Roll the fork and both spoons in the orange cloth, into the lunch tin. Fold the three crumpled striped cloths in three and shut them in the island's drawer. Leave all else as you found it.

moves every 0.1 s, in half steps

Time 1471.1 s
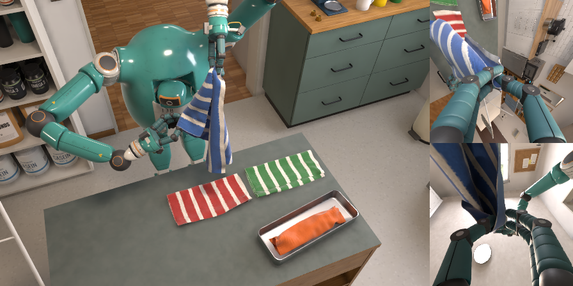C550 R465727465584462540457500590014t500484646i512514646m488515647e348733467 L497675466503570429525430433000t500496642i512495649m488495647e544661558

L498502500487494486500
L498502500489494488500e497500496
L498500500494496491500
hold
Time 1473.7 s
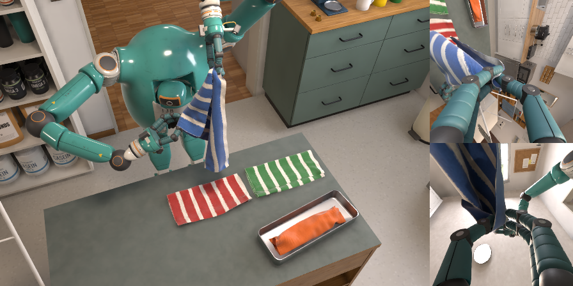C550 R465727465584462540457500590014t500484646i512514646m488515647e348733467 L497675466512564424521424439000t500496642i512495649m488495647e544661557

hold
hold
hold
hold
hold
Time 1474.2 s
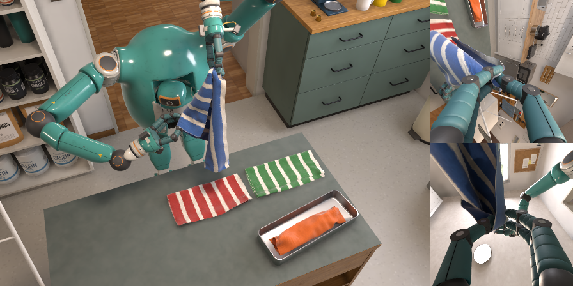C550 R465727465584462540457500590014t500484646i512514646m488515647e348733467 L497675466512564424521424439000t500496642i512495649m488495647e544661557

hold
hold
hold
hold
hold
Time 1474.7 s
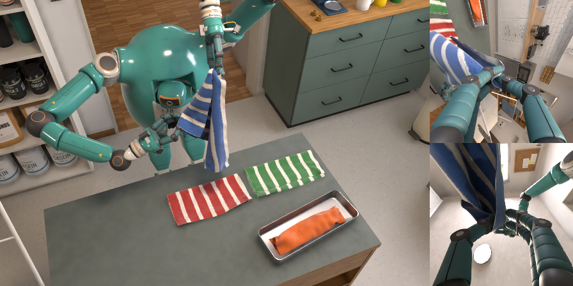C550 R465727465584462540457500590014t500484646i512514646m488515647e348733467 L497675466512564424521424439000t500496642i512495649m488495647e544661557

hold
hold
hold
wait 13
R504508501t500495500i500506500m500506500
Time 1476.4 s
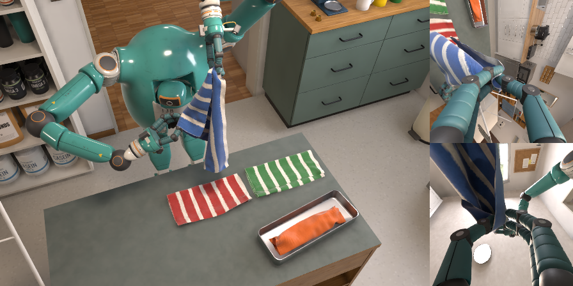C550 R465727465584462540457500590014t500484646i512514646m488515647e348733467 L497675466512564424521424439000t500496642i512495649m488495647e544661557

R509516502t500491500i500510500m500509500
R508518500
R508518498498500500500
R506520499i500502500
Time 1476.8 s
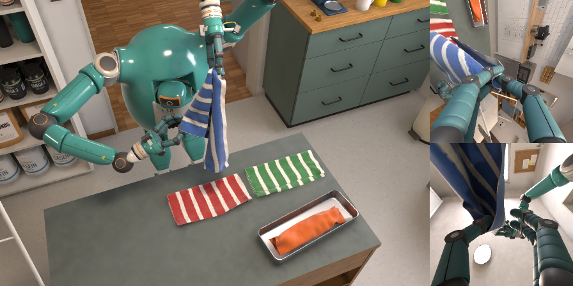C550 R467730465584463540457500590031t500475646i512523646m488523647e349735466 L497675466512564424521424439000t500496642i512495649m488495647e544661557

R502520500498500502500m500501500
R500520498499502504500
R499520496499502504500
R499520496497500505500
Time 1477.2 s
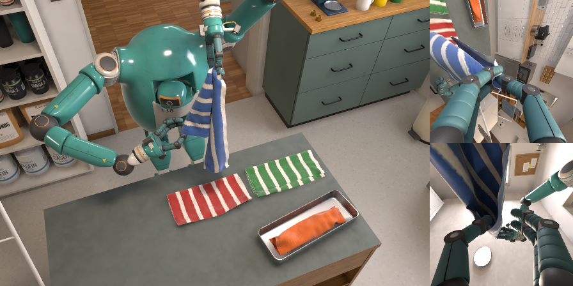C550 R467735465585465540457500590032t500475646i512524646m488524647e350737466 L497675466512564424521424439000t500496642i512495648m488495647e544661557

R499520494497500505500
R501518494499500504500
R501516496499500506500
R499514494497500507500
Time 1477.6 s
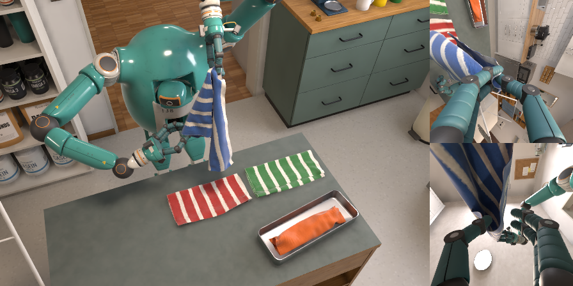C550 R468739463586469541457500590032t500475646i512524646m488524647e350737466 L497675466512564424521424439000t500496642i512495648m488495647e544661557

R495512493497500505500
R495512493497500505500
R492510491497500507500
R489510488497500507500
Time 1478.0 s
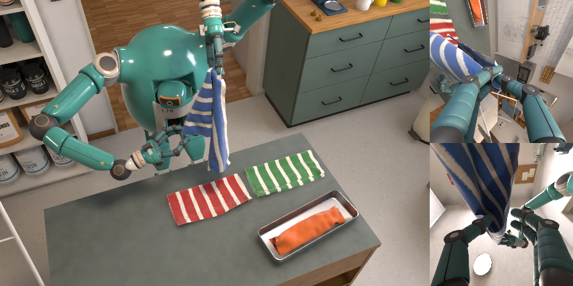C550 R466742462587473541457500590032t500475646i512524646m488524647e349736466 L497675466512564424521424439000t500496642i512494649m488495647e544661557

R488510488497500505500
R488508488497500505500
R485506487497500507500e496484503
R483506485497500507500e496482503
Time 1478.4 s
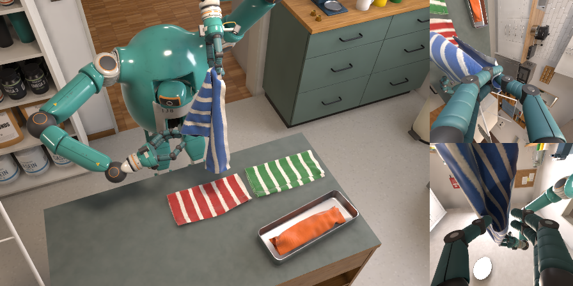C550 R463744459588478542457500590032t500475646i512524646m488524647e348733467 L497675466512564424521424439000t500495642i512494649m488495647e544661557

R481506485499500504500e494486503
R481506485499500504500e494490503
R482504483497500507500e493490503
R488500490
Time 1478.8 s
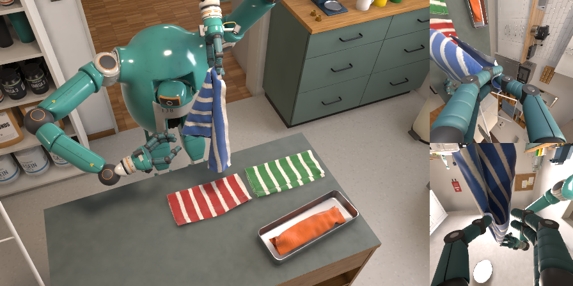C550 R459745455589483542457500590032t500475646i512524646m488524647e347730468 L497675466512564424521423439000t500495642i512494649m488495647e543661557

hold
hold
hold
hold
